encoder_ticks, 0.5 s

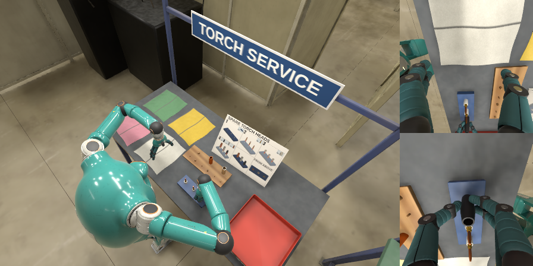R joints 66 84 -65 131 86 -78 -116, 329 -271 908, -1 3 -100, -100 1 1, 15, tips 0 -16 145, 12 13 145, -12 19 146. L joints 82 50 -58 123 -88 99 84, 341 94 988, -2 -1 -100, 100 -10 -1, 126, tips 0 75 145, 12 -74 147, -12 -74 147. Torso joints 483. Base. Camera 6 -566 2166, 41 41 -82, 70 -71 0
2794,3000,1311,3541,3032,1163,725,15,0,-16,145,12,13,145,-12,19,146,2981,2611,1385,3449,1047,3175,3007,126,0,75,145,12,-74,147,-12,-74,147,483,0,0,2048

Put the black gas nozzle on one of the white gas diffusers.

2794,3000,1311,3541,3032,1163,725,1,0,-8,142,12,9,144,-12,9,143,2981,2611,1385,3448,1047,3175,3007,126,0,75,145,12,-74,147,-12,-74,147,483,0,0,2048
